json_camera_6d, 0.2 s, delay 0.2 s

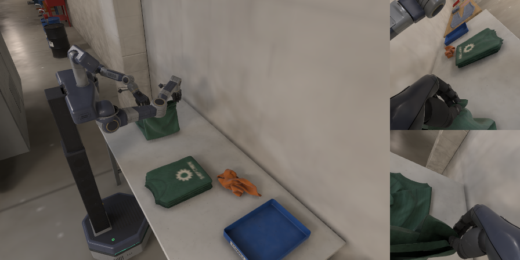R -154 -210 1956, 1 84 54, -10 -54 84, 0, tips 15 44 122, 17 58 126, 3 56 124, -12 52 121, -27 53 109. L -367 -134 1854, 9 84 53, -77 -28 57, 0, tips 17 -47 121, 20 -61 126, 4 -57 125, -13 -53 122, -28 -55 109. Base. Camera 1231, -1 -81 -59
{"right": {"position": [-0.154, -0.210, 1.956], "rotation": [-0.995, 0.066, -0.076, -0.099, -0.541, 0.835], "gripper": 0.000, "thumb": [0.015, 0.044, 0.122], "index": [0.017, 0.058, 0.126], "middle": [0.003, 0.056, 0.124], "ring": [-0.012, 0.052, 0.121], "little": [-0.027, 0.053, 0.109]}, "left": {"position": [-0.367, -0.134, 1.854], "rotation": [-0.633, 0.457, -0.625, -0.769, -0.282, 0.573], "gripper": 0.000, "thumb": [0.017, -0.047, 0.121], "index": [0.020, -0.061, 0.126], "middle": [0.004, -0.057, 0.125], "ring": [-0.013, -0.053, 0.122], "little": [-0.028, -0.055, 0.109]}, "base": [0.000, 0.000, 0.000]}

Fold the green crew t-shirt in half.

{"right": {"position": [-0.136, -0.186, 1.923], "rotation": [-0.998, 0.041, -0.041, -0.057, -0.543, 0.838], "gripper": 0.000, "thumb": [0.019, 0.071, 0.108], "index": [0.020, 0.039, 0.117], "middle": [0.004, 0.049, 0.121], "ring": [-0.012, 0.052, 0.121], "little": [-0.027, 0.054, 0.109]}, "left": {"position": [-0.355, -0.116, 1.829], "rotation": [-0.665, 0.440, -0.604, -0.743, -0.302, 0.598], "gripper": 0.000, "thumb": [0.020, -0.072, 0.107], "index": [0.020, -0.040, 0.118], "middle": [0.005, -0.050, 0.121], "ring": [-0.013, -0.054, 0.122], "little": [-0.028, -0.056, 0.109]}, "base": [0.009, 0.017, 0.041]}
